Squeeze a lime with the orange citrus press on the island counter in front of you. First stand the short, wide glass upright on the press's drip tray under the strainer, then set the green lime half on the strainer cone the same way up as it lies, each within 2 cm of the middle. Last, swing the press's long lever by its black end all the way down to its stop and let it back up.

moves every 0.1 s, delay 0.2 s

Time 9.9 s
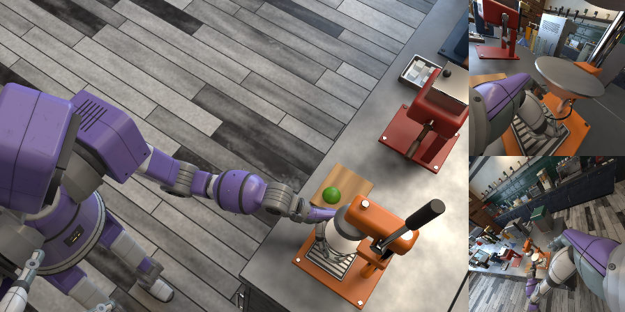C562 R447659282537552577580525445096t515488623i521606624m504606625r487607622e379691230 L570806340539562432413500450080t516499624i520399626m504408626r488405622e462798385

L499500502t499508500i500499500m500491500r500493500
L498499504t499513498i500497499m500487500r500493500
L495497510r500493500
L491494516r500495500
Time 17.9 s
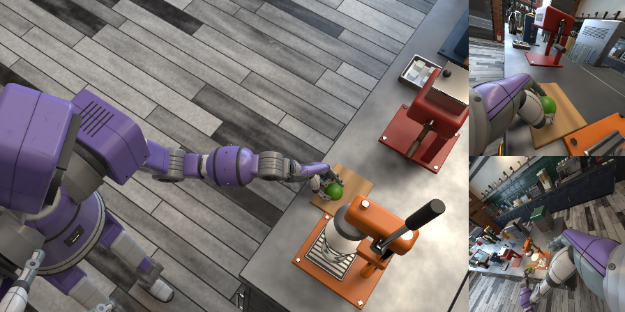C562 R447659282537552577580525445096t515488623i521606624m504606625r487607622e379691230 L571817382555567449432500427022t516470623i515410627m506457571r490460563e454800396

L500498500500501500500t500490498i500510502r500500497
L500486499499503500500t500491498r500500497
L499471498499505499500t500505501i500495499m500500503r500501502
L495459491499507499500t500501500i500500499m500500502r500500502
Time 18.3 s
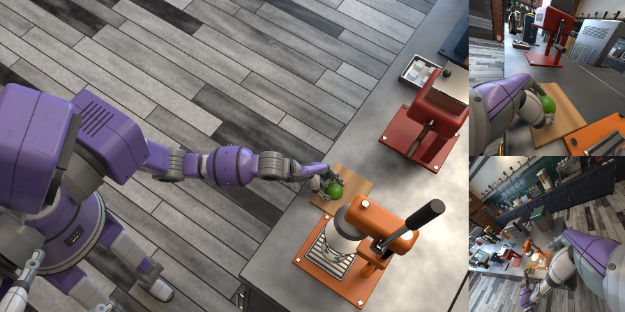C562 R447659282537552577580525445096t515488623i521606624m504606625r487607622e379691230 L571817382554567449431500428021t515469623i515408627m506457571r490459563e454799397

L490455483498508499500t501496499i500506501m500499499r500499499
L487455476498508499500t501492498i501509501m500500497r500500497e506494510
L485455472498509498500i501507501m500500497r500500497
L487464477498508499500i500504500m500500497r500500497
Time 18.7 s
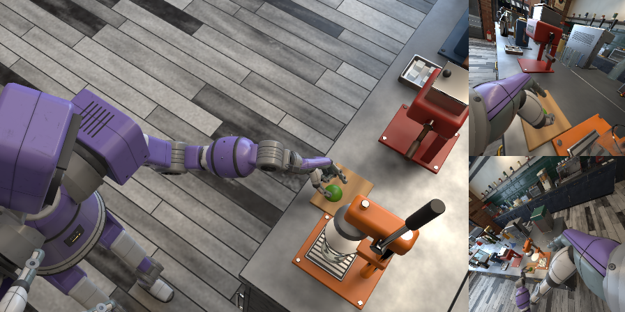C562 R447659282537552577580525446096t515488623i521606624m504606625r487607622e379691230 L568799377550564442424500435020t516468623i515410628m506456571r490459563e457797402

L494482489t499507502i500489497m500500504r500500504
L499496497t498506503i499491497r500500505
Lt499505503i500493498
L500500500t500500501i500502499
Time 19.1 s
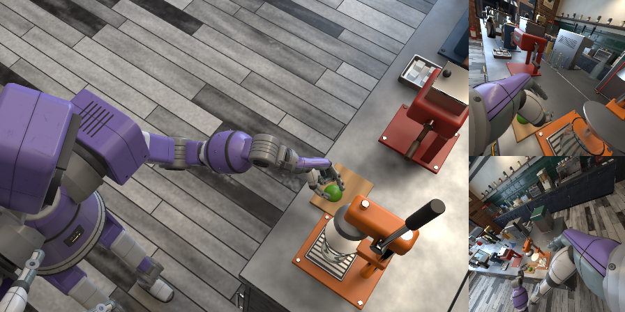C562 R447659282537552577580525446096t515488623i521606624m504606625r487607622e379691230 L564787369546563437419499441017t516466623i515411627m506457571r490460563e459795403

Lt500497500i500505500
Lt500496500i500505500
Lt500498500i500506500
Lt500498500i500505500
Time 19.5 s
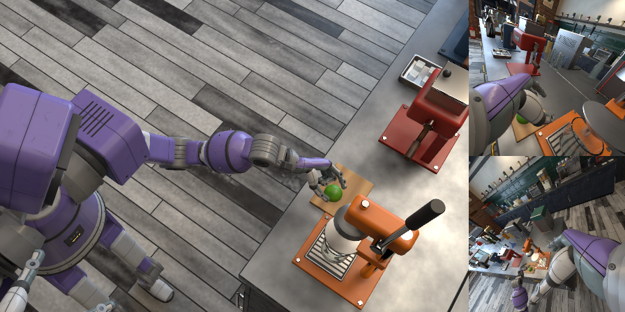C562 R447659282537552577580525445096t515488623i521606624m504606625r487607622e379691230 L564787369545563437419499441019t515468624i515410625m506457574r490460566e459795403

Lt500497500i500505500
Li500505500
Lt500497500i500505500
Lt500497500i500505500
